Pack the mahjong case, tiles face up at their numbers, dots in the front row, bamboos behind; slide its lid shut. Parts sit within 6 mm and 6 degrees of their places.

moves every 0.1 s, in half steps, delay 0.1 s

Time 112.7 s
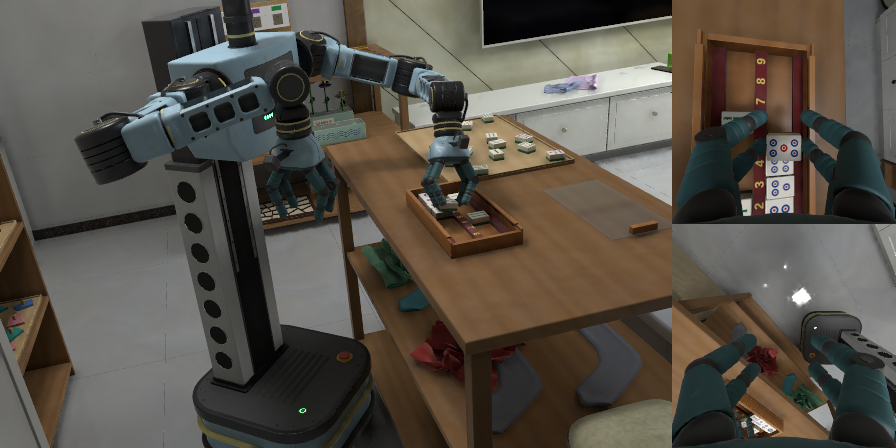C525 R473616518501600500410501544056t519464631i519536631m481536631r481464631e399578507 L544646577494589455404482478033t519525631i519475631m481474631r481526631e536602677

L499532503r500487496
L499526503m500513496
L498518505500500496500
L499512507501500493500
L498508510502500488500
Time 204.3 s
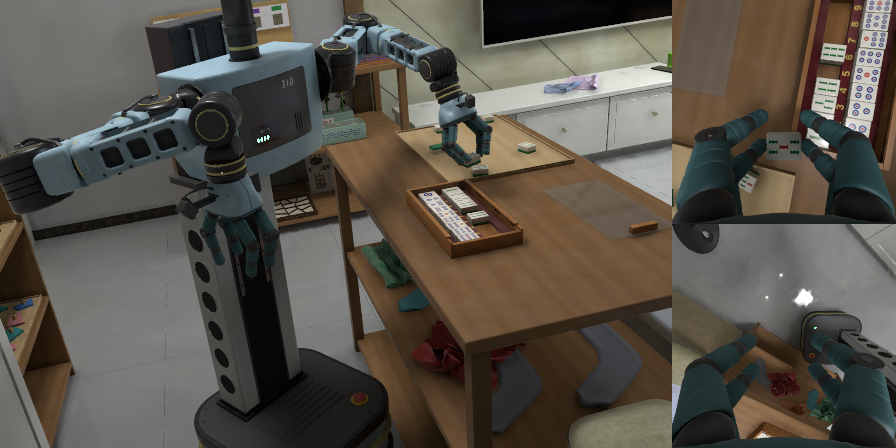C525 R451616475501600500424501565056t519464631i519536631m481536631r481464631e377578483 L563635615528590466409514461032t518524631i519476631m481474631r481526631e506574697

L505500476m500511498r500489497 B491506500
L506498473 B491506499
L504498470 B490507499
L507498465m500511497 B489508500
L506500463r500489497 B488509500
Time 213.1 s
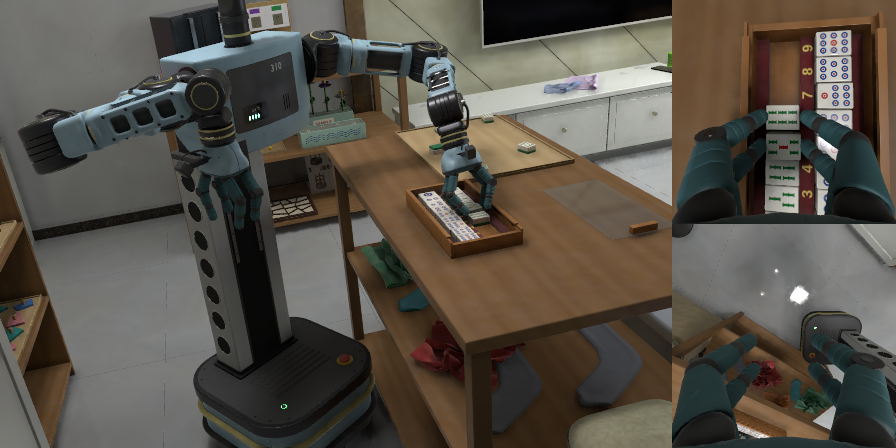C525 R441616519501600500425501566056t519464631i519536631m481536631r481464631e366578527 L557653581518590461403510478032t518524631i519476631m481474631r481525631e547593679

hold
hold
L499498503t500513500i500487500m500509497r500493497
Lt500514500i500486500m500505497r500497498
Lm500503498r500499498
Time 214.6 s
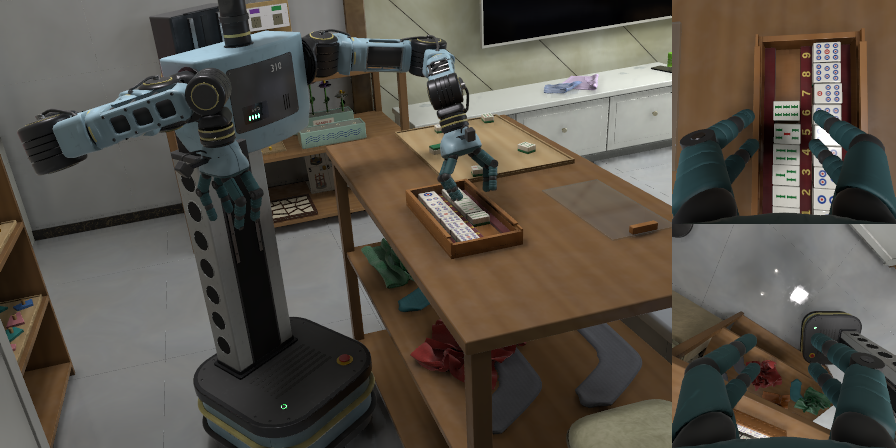C525 R441616519501600500425500566056t519464631i519536631m481536631r481464631e366578527 L558643585517590460403509478060t518538631i519462631m481463631r481537631e547591682

L538456651501516506500
L540476665501520508500
L543490671499520509500
L542502674499520509500
L543514673499520507500
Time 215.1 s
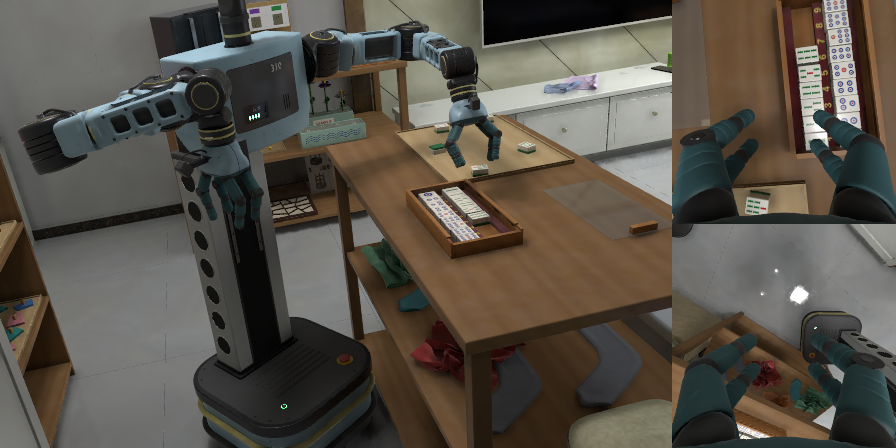C525 R441616519501600500425500566056t519464631i519536631m481536631r481464631e366578527 L565636614509591459401505489060t518538631i519462631m481463631r481538631e539585707

L541536661499518507500
L536554641500514504500
L527568604500510504500
L516572567
L507554536
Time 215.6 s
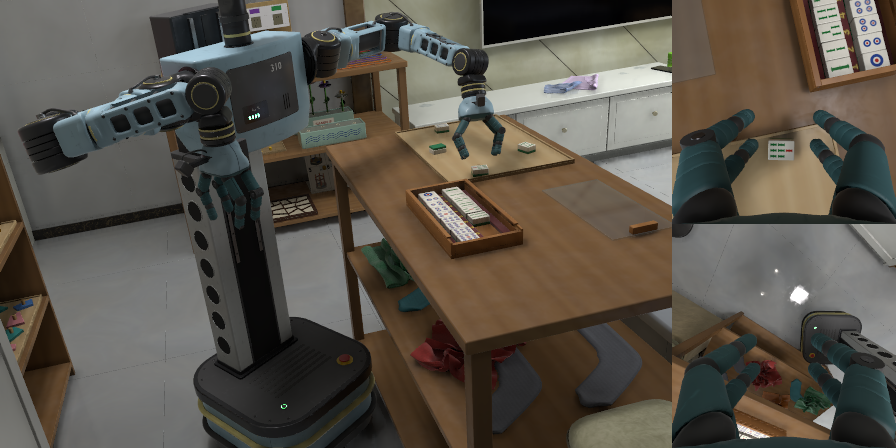C525 R441616519501600500425501566056t519464631i519536631m481536631r481464631e366578527 L572644640501590457400500500060t518538631i519462631m481463631r481538631e527580724

hold
hold
hold
hold
hold
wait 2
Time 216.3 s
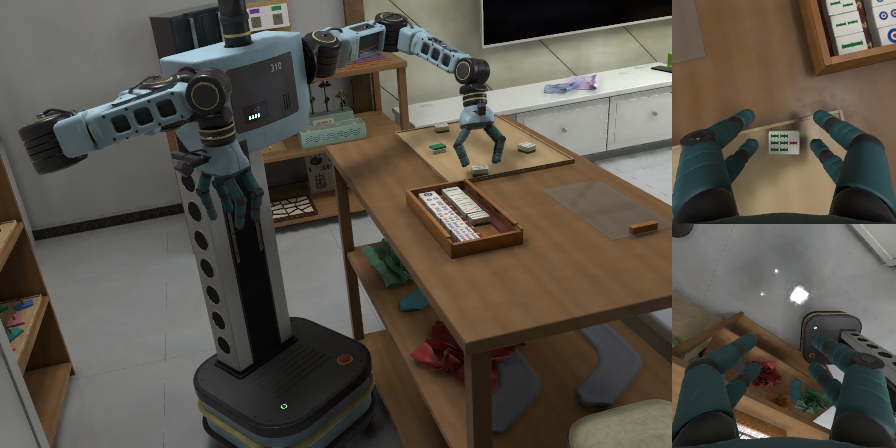C525 R441616519501600500425501566056t519464631i519536631m481536631r481464631e366578527 L573650644500591458400500500060t518538631i519462631m481463631r481538631e526580724

hold
L497500499
hold
hold
L497498499
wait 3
L498510501t500495500i500505500m500505500r500495500
L498520501
L498526501t500495500i500505500r500495500
L498522501i500504500m500504500r500496500
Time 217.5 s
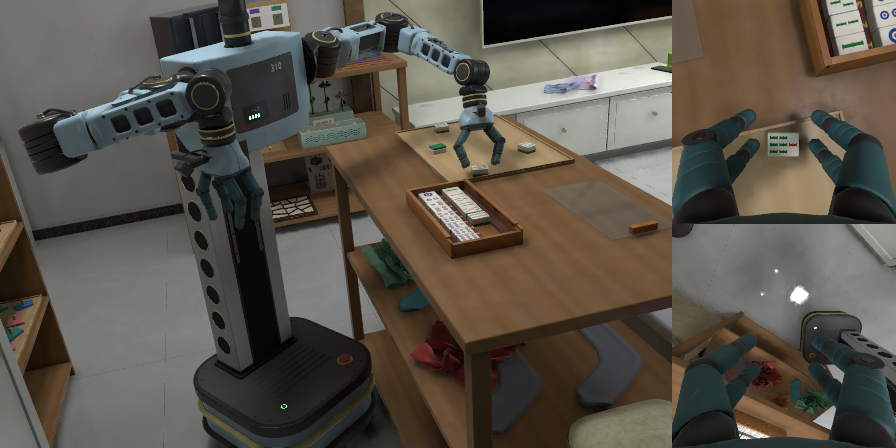C525 R441616519501600500425501566056t519464631i519536631m481536631r481464631e366578527 L573651643500591458400500500054t518535631i519464631m481465631r481536631e527580724

L498514501t500494499i500509499m500509499r500491499
Lt500498500i500503500m500503500r500497500
Lt500501500i500499500m500499500r500501500
Lm500496501
Lt500502500
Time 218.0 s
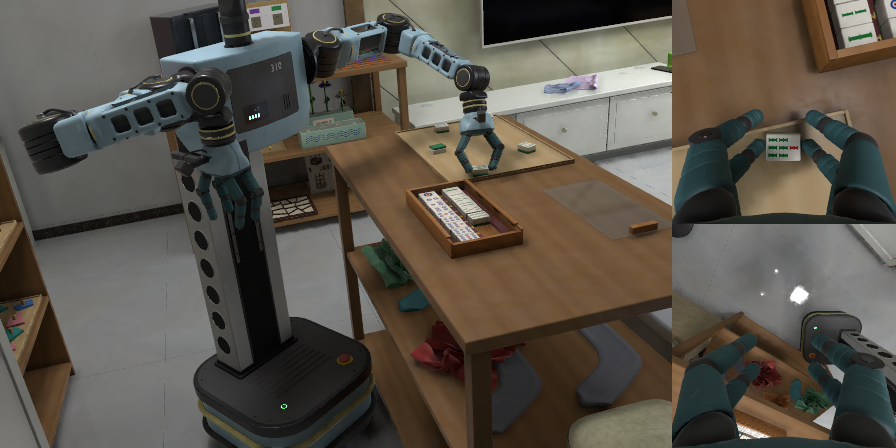C525 R441616519501600500425501566056t519464631i519536631m481536631r481464631e366578527 L573654643500591458400500500044t518531631i519470631m481471630r481530631e527580724

Li500499500r500501500
Lt500495500i500505500m500505500r500495500
L498500501i500505500
Lr500495500
Lt500496500i500505500m500504500r500495500
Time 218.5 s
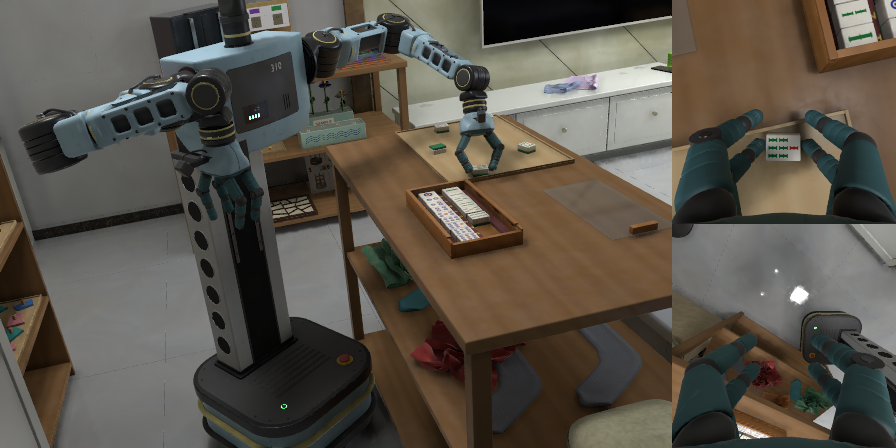C525 R441616519501600500425501566056t519464631i519536631m481536631r481464631e366578527 L573654643500591458400500500041t518529631i519471631m481472631r481529631e527580724

Li500504499m500505499r500495499
Lt500494499i500509498m500510498r500490498
L498494501t500493498i500512497m500514496r500487496
L498472496
L496444486t500502501i500496502m500501500r500499500
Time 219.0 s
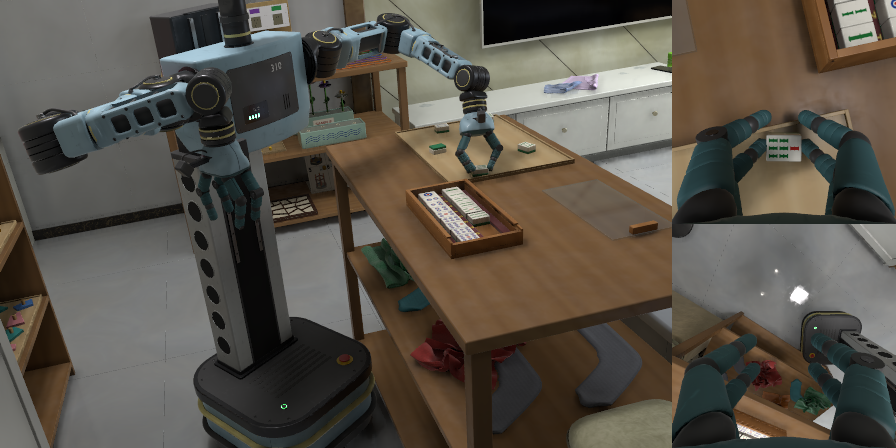C525 R441616519501600500425500566056t519464631i519536631m481536631r481464631e366578527 L572654643500591458400500500023t518521630i519481629m481474631r481526631e527580724

L493416457501498497500
L486404428500494496500r500498500
L481414389501490493500m500502500r500497500
L476436358501488491500i500498500m500503500e564520427
L472460338500486489500r500496500
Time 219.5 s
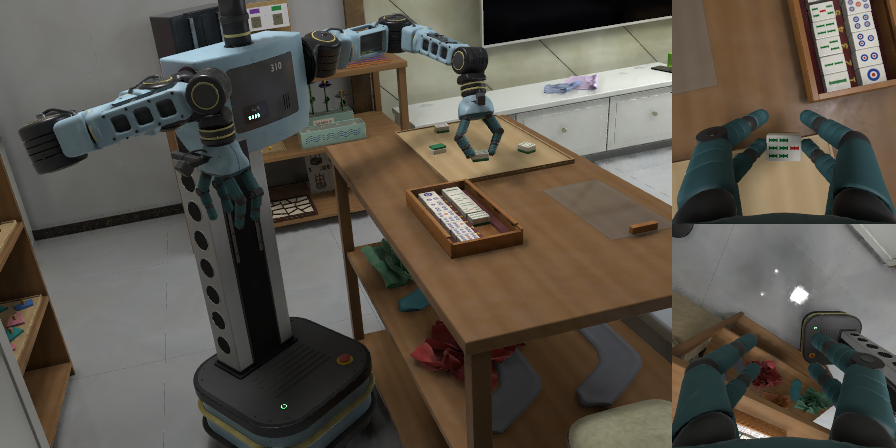C525 R441616519501600500425501566056t519464631i519536631m481536631r481464631e366578527 L571639632503591458400502497032t518524631i519476631m481473631r481527631e529581721

L472478327501484487500m500504500
L470488323501484487500
L469494322500484485500m500505499r500496499e563522351
L468500322498484486500r500495499
L468504324499484487500m500505499
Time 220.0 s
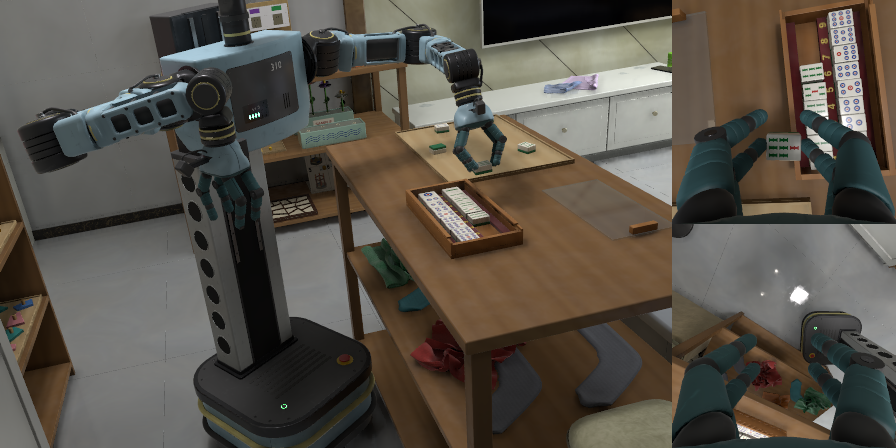C525 R441616519500600500425501566056t519464631i519536631m481536631r481464631e366578527 L566636599514591460401510488033t518524631i519475631m481473632r481526632e543586699

L470514332499486487500m500505499
L473526344500488489500m500506499r500494499
L476542378m500506498
L483550414e489520409
L488542453498498496500r500494498
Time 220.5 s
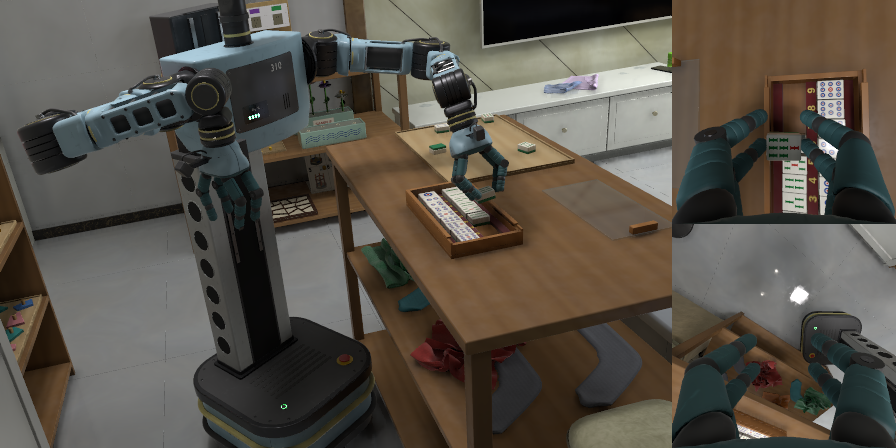C525 R441616519501600500425501566056t519464631i519536631m481536631r481464631e366578527 L561640569523590463403516480033t518524631i519475631m481474631r481526632e547590668

Lm500507498r500493498
hold
hold
hold
Lr500492498
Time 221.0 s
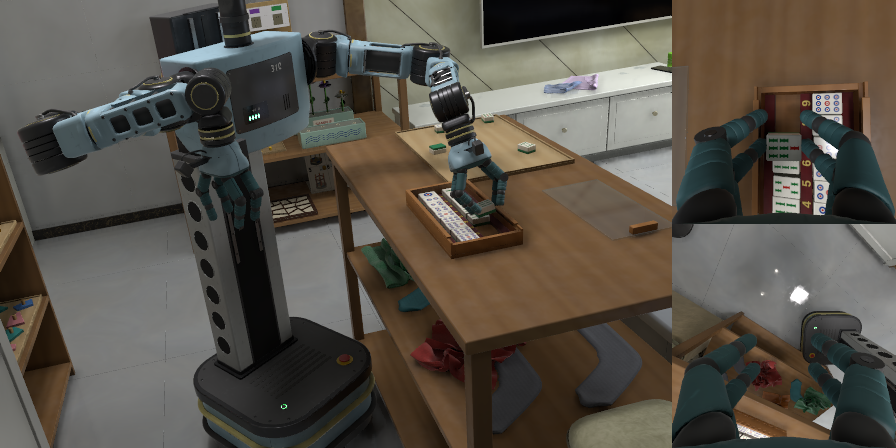C525 R441616519501600500425501566056t519464631i519536631m481536631r481464631e366578527 L560644565525589462404517479033t518524631i519475631m481474631r481526631e546591662

Lm500508499
hold
Lr500492498
Lr500491498
Lm500509498
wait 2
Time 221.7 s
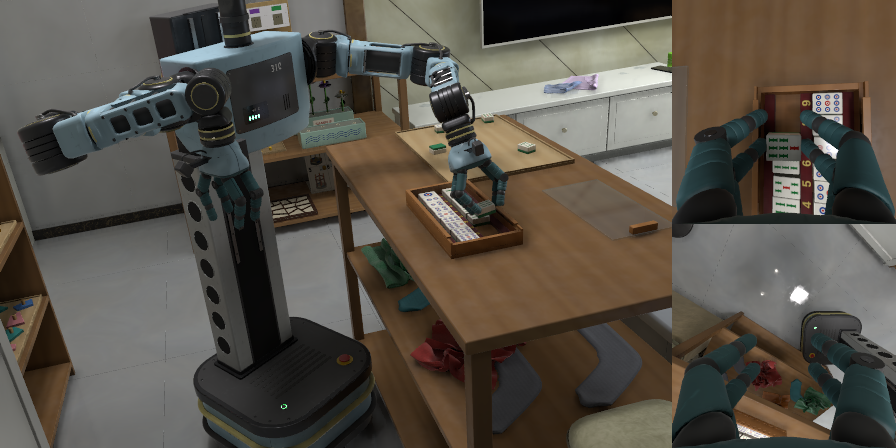C525 R441616519501600500425501566056t519464631i519536631m481536631r481464631e366578527 L560644565524589462404517479033t518524631i519475631m481474632r481526631e546591662

hold
L502498504r500490498
Lm500510497
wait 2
Lm500510497
L499500503r500489497
hold
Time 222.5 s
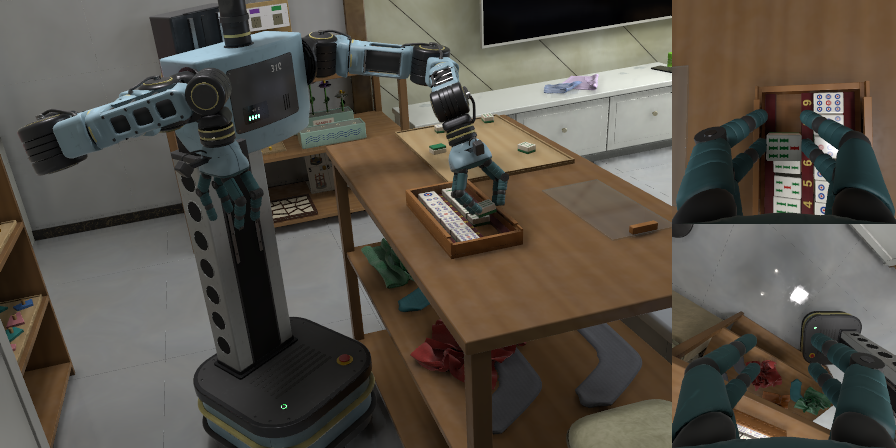C525 R441616519501600500425501566056t519464631i519536631m481536631r481464631e366578527 L561644565524589462404517479033t518524631i519475631m481474631r481526631e546591662

Lm500510497
L499504503m500511497
L501514502r500489497
L501526502
L501534502
L499534503r500488497
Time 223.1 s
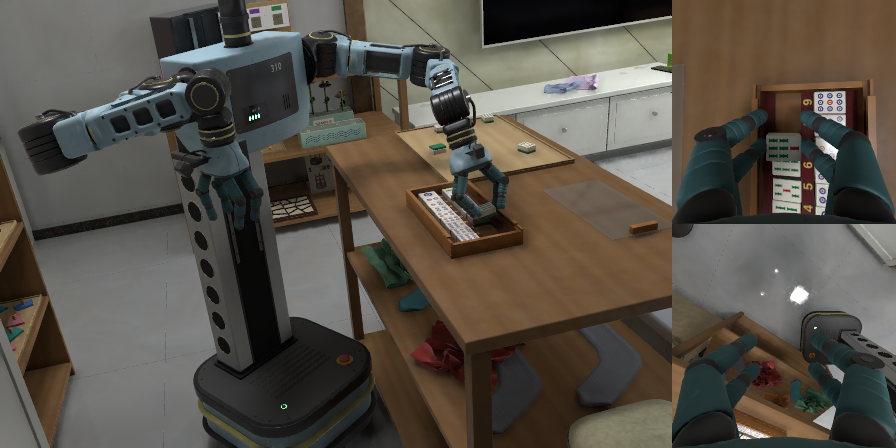C525 R441616519501600500425501566056t519464631i519536631m481536631r481464631e366578527 L561647565524589462404517479033t518524631i519475631m481474631r481526631e546592662

L500530504m500512498
L498522505501500502500
L495514509500500504500
L496508510498500510500
L499506513497500512500
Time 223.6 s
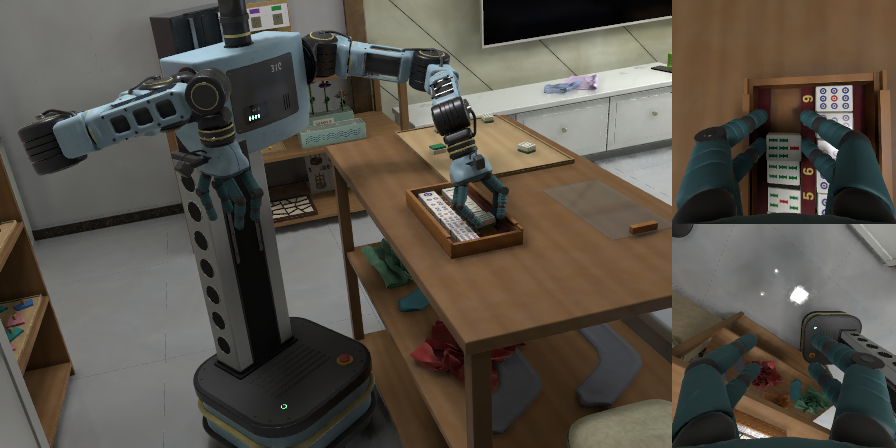C525 R441616519501600500425501566056t519464631i519536631m481536631r481464631e366578527 L560652565523590462404516479033t518524631i519475631m481474631r481526631e545595662

L501504513497500512500m500513497r500487497
L501502508498500510500
L500502504
Lm500513496
hold
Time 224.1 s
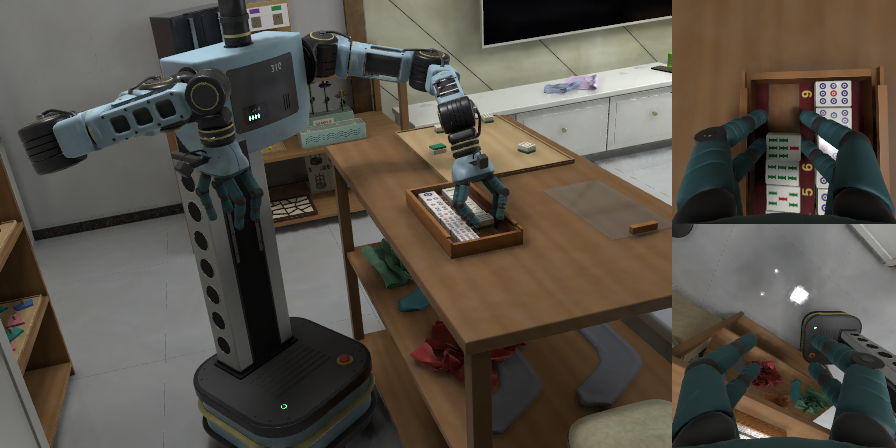C525 R441616519501600500425501566056t519464631i519536631m481536631r481464631e366578527 L560653567517590461403510479033t518524631i519475631m481474632r481525631e546595664

hold
L499500503t500512500i500488500m500501498r500500498
L499496503t500513500m500498498r500503498
L496486502i500489500m500497499r500505499
L497472503m500495499r500506500
L500454515m500493501r500508501
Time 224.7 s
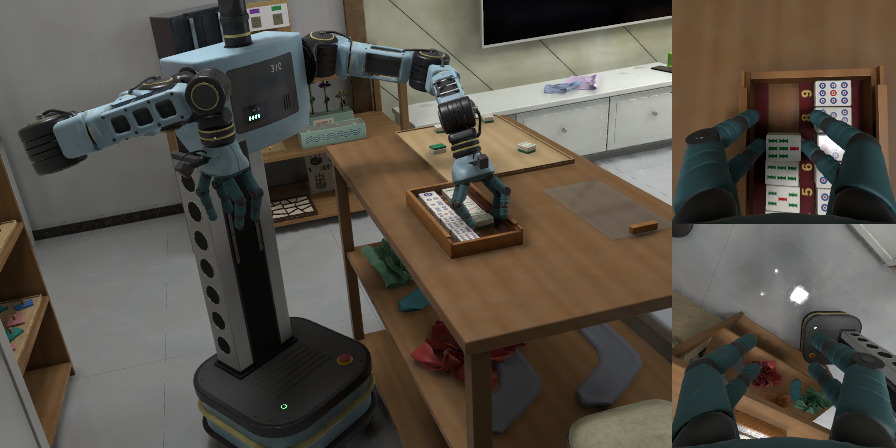C525 R441616519501600500425500566056t519464631i519536631m481536631r481464631e366578527 L560653567517590461403509479054t518536631i519465631m481472630r481528630e546595664

L510440535503504497500m500492501r500508501e509468527
L529436573509510492500
L546442609516520487500
L562456641523528483500m500498500
L571470661529534481500
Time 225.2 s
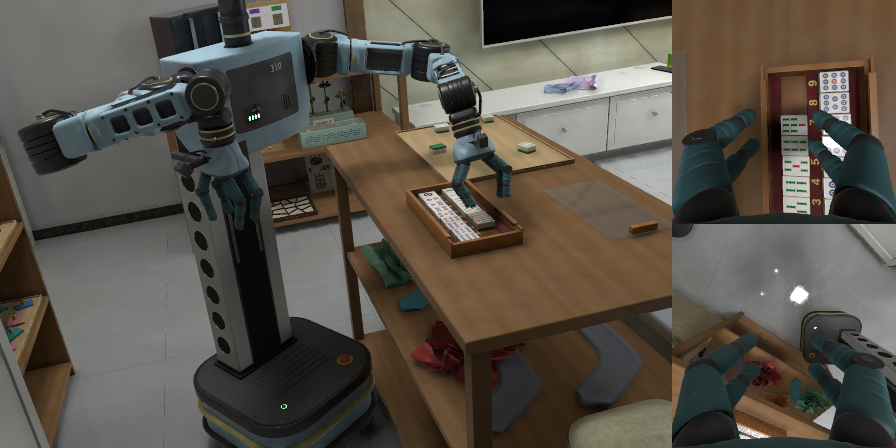C525 R441616519501600500425500566056t519464631i519536631m481536631r481464631e366578527 L563643575519591463402513483058t518537631i519463631m481464631r481537631e547590672

L577482669534540479500
L578488671539544479500
L578490671542548480500e479472594
L577490669543550479500
L577492669546552480500
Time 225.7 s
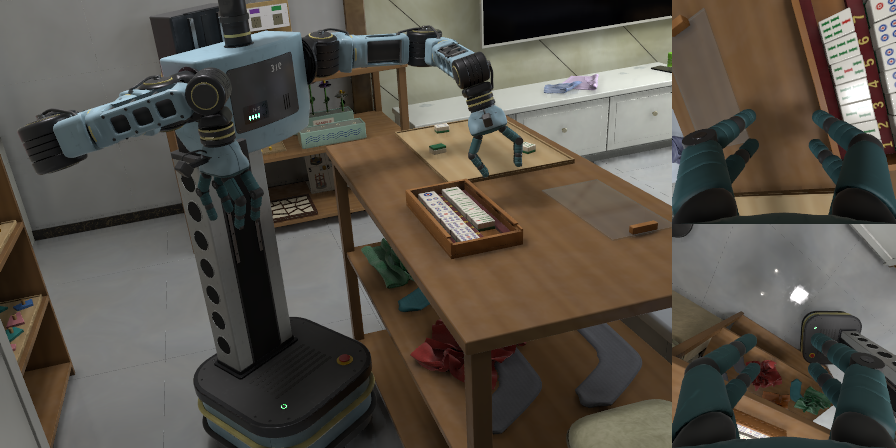C525 R441616519501600500425500566056t519464631i519536631m481536631r481464631e366578527 L578639606524594477405527513058t518537631i519463631m481463631r481537631e545585693

L576492668548552484500
L576492668550552485500
L576492668549552488500
L575492666550552490500
L575494666549550492500
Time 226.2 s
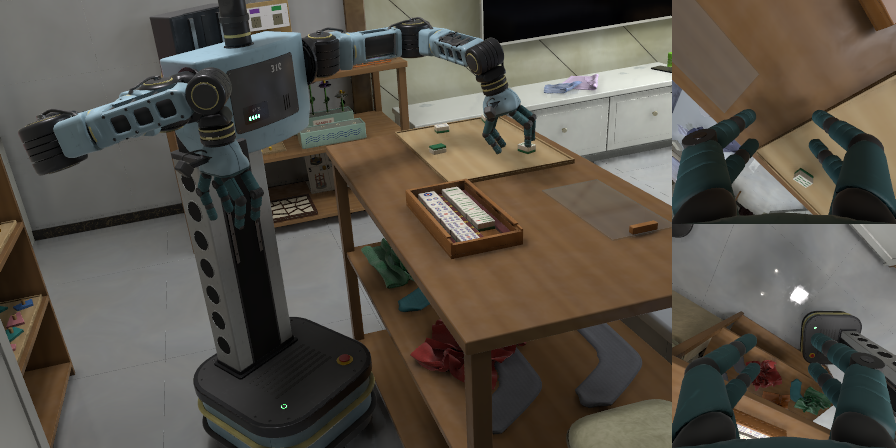C525 R441616519501600500425501566056t519464631i519536631m481536631r481464631e366578527 L593637637530595496419528552058t518537631i519463631m481463631r481537631e540582707

L575500666548546495500
L574508664545544498500
L568530654541538500500
L561550637537534500500
L545568605529524501500
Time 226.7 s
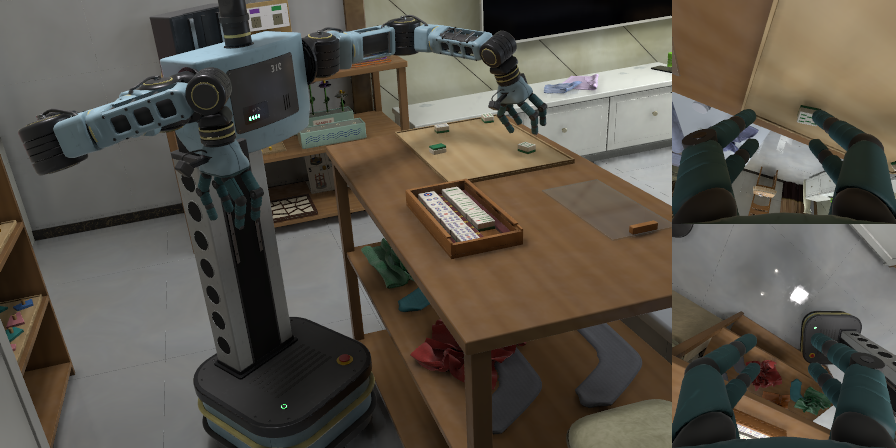C525 R441616519501600500425501566056t519464631i519536631m481536631r481464631e366578527 L608638668535593513440511580058t518537631i519463631m481463631r481537631e535582715

L528574571520516500500
L514556538
L505532517
L501512506502502499500
hold
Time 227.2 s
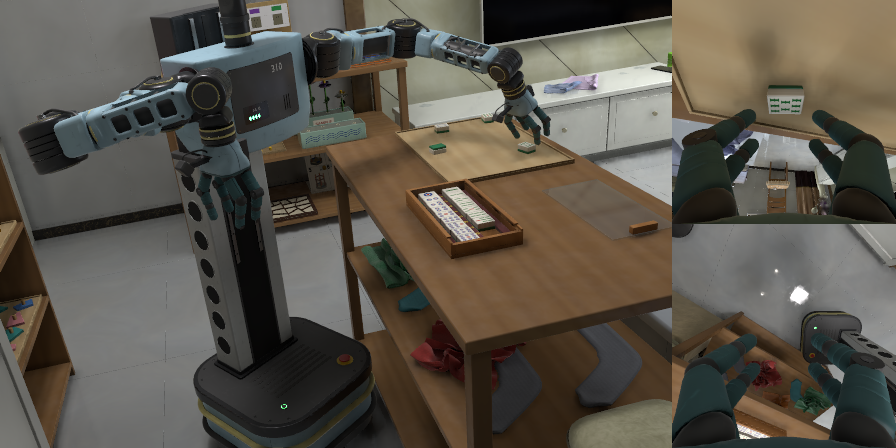C525 R441616519501600500425501566056t519464631i519536631m481536631r481464631e366578527 L614649682536591521449500586058t518537631i519463631m481463631r481537631e534583716

hold
hold
L498500501
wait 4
L497498499
hold
hold
L496508500t500498500i500503500m500503500r500497500
L495516498t500495499i500508499m500508499r500492499
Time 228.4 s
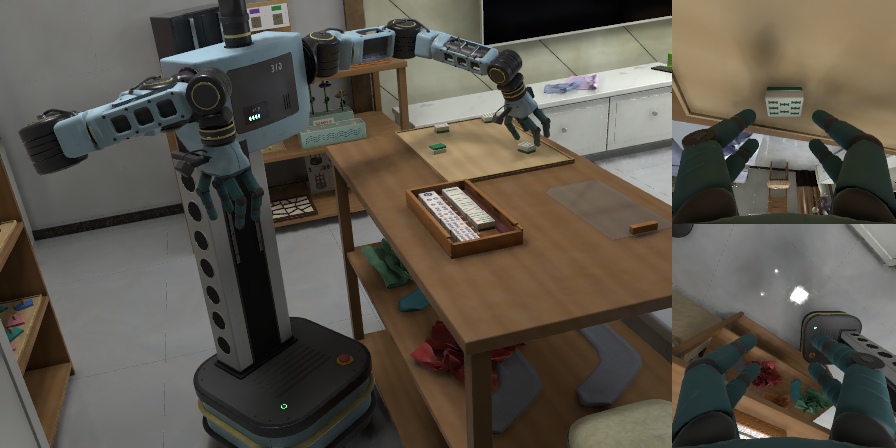C525 R441616519501600500425501566056t519464631i519536631m481536631r481464631e366578527 L614650682536591521450500587058t518537631i519463631m481463631r481537631e534584716

L495522498t500499500i500502500m500502500r500498500
L496520500t500495499i500507499m500507499r500493499
Lt500498500i500502500m500502500r500498500
L498506501t500494499i500508499m500507499r500493499
Lt500500501i500498501m500498501r500502501
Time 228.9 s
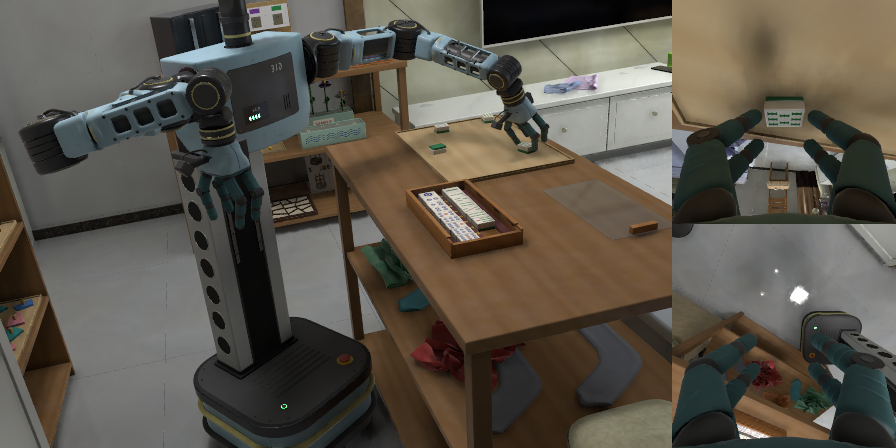C525 R441616519501600500425501566056t519464631i519536631m481536631r481464631e366578527 L613654682536591521450500587046t518532630i519470631m481470630r481530630e534584715

hold
hold
Li500498500
Lt500495500i500505500m500505500r500495500
L499500503
L499500503499500498500t500495500
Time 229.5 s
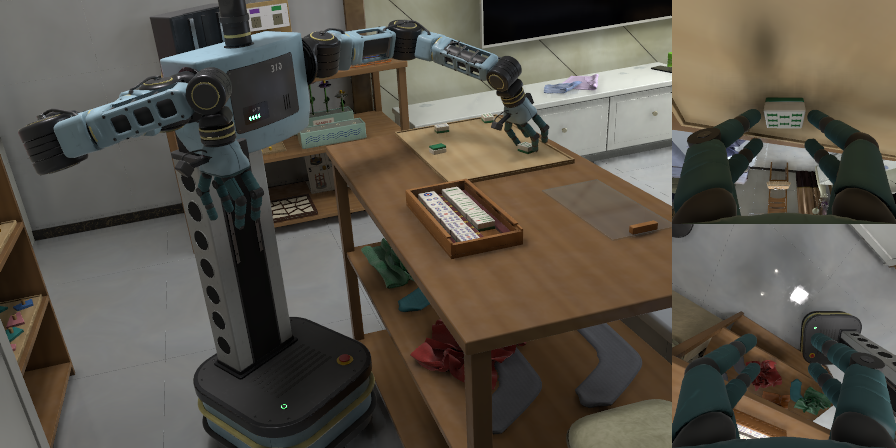C525 R441616519501600500425501566056t519464631i519536631m481536631r481464631e366578527 L613654682536591521450500587047t518531631i519468631m481468631r481532631e534584715

Lt500499500m500502500r500498500
Lt500495499i500507499m500507499r500493499
Lt500492498i500512497m500512497r500488497
L498492501t500490497i500514496m500514496r500486496
L498468494500502500500m500510497r500490497
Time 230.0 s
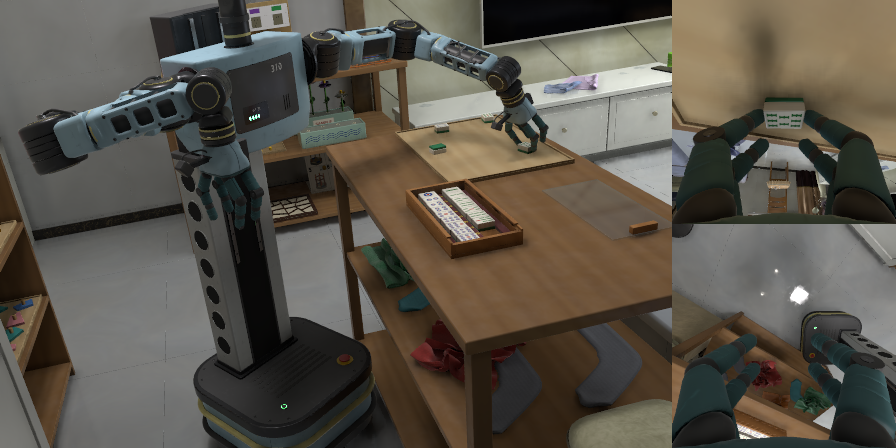C525 R441616519501600500425501566056t519464631i519536631m481536631r481464631e366578527 L613654682537590521450500587036t518526631i519474631m481477630r481523630e534584715

L493438483500506500500t500491498i500513497m500505499r500495499
L481412451503520501500t500494499i500510498m500498501r500502501
L466400416503534501500t500496500i500508499m500495502r500505502
L452414377505552502500t500497500i500506499m500494502r500506502e512488488
L442436349507562501500i500505499m500494502r500506502e521492473
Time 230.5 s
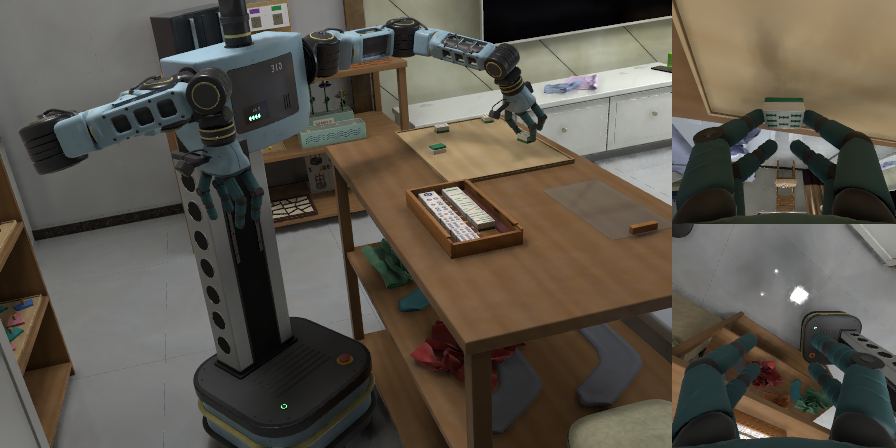C525 R441616519500600500425501566056t519464631i519536631m481536631r481464631e366578527 L612644676538591519457500590035t518526631i519474631m481484629r481516629e534583716

L434464330507572501500t500497500m500495501e530496459
L428482322507578501500i500504499r500504501e534500448
L427492320507584501500m500497500e537498443
L426498321509586501500t500498499i500503499
L426498321508588499500r500502500
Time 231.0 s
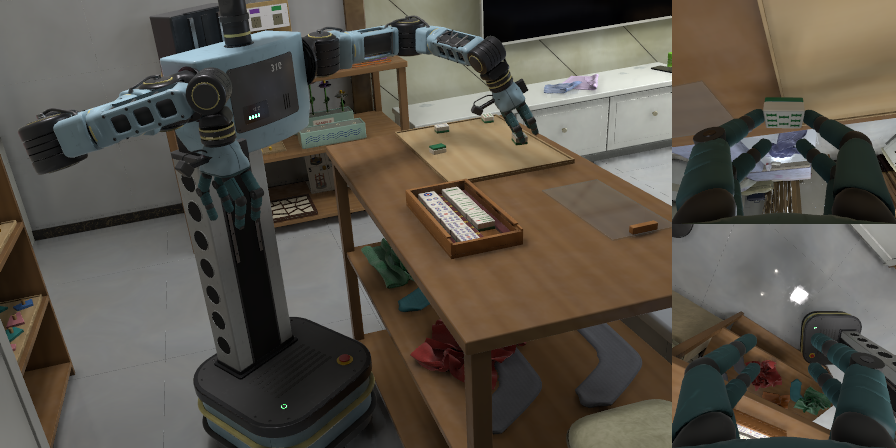C525 R441616519500600500425500566056t519464631i519536631m481536631r481464631e366578527 L600636645543590504501495600036t518526631i519473631m481478630r481522631e538582709

L424498322507590497500
L422498322507590497500t500496500i500506499m500502500r500499500
L422498322505590496500t500493499i500511498m500507499r500493498
L420498323505588496500t500491498i500515496m500511497r500489497
L421500325504586494500t500492498i500513497m500507498r500492498e521502387
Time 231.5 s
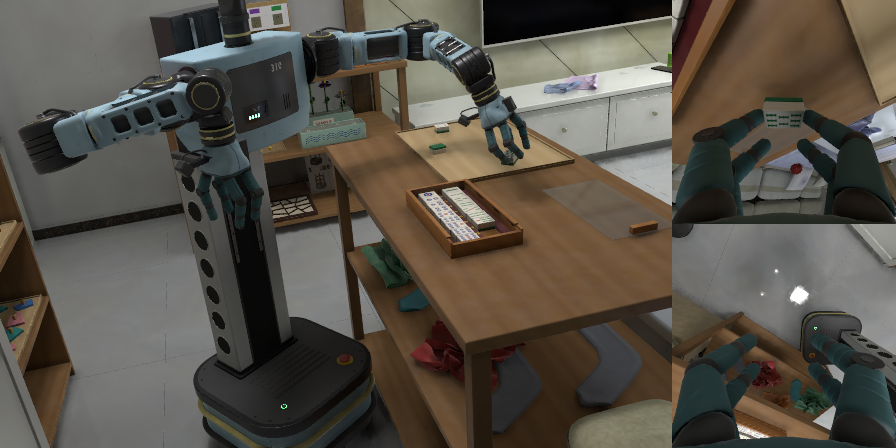C525 R441616519500600500425501566056t519464631i519536631m481536631r481464631e366578527 L586636611541590485556488582036t518526631i519473631m481478630r481522631e545583693

L419502326504582494500t500494499i500509498m500501500r500499500
L419504326502578495500t500496499i500507498m500496501r500504501
L421512331502570495500t500497500i500506499m500494502r500506502
L426524342500562496500t500497499i500505499m500495501r500505501
L442540375500544496500t500498499i500505499m500496501r500504501
